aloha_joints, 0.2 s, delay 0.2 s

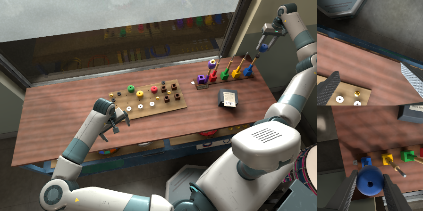R joints 108 85 -92 62 -95 104 -157, 430 -822 298, 0 2 -100, 72 69 1, 51. L joints 93 46 -86 110 -86 95 -116, 570 233 253, 0 0 -100, 0 100 0, 128. Torso joints 726. Base. Camera 143 285 1176, 39 -30 -87, -63 -77 -1
[1.626, 0.797, -1.503, 1.916, -1.500, 1.658, -2.018, 1.00, 1.877, 1.477, -1.614, 1.074, -1.653, 1.820, -2.748, 0.40, 0.726, 0.000, 0.000, 0.000]

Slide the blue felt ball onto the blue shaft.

[1.628, 0.797, -1.502, 1.917, -1.497, 1.660, -2.017, 1.00, 1.959, 1.423, -1.736, 0.941, -1.652, 1.777, -2.806, 0.36, 0.725, 0.000, 0.000, 0.000]
